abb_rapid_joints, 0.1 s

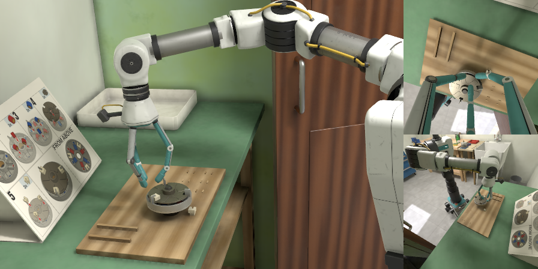R joints 108 13 -109 60 -69 84 -58, 641 16 99, -5 2 -100, 21 -98 -3, 27, tips 0 -20 200, 17 10 199, -18 10 199. Torso joints 285. Base. Camera -205 874 722, 57 -72 -40, -80 -60 -6
MoveAbsJ [107.7,13.0,-109.0,60.3,-68.7,84.0,-58.2], vmax, fine, tool0;
g_MoveTo 27.4;
Set_thumb [0.0,-20.0,199.7];
Set_index [17.1,10.0,199.4];
Set_middle [-17.8,10.0,199.3];
Set_torso [285.5];
Set_base [0.0,0.0,0.0];

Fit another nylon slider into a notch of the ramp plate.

MoveAbsJ [103.8,9.7,-109.3,46.2,-68.4,88.7,-91.3], vmax, fine, tool0;
g_MoveTo 27.2;
Set_thumb [0.0,-19.8,199.7];
Set_index [17.2,10.2,199.3];
Set_middle [-17.9,10.0,199.2];
Set_base [0.0,-0.1,0.0];
